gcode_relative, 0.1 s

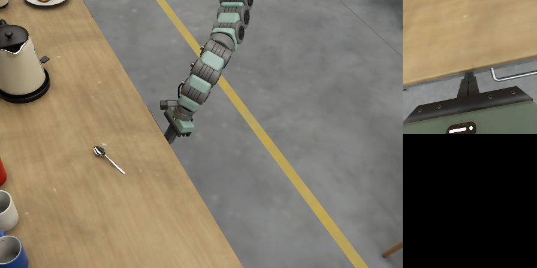R 558 339 822, 41 0 -91, 0 -100 0, 0. Base. Camera 1008 1246 2147, -35 -53 -78, -88 47 7

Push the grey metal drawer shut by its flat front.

G91 G1 X-11.1 Y0.1 Z0.5 A0.0 B0.0 C0.0 S5.0
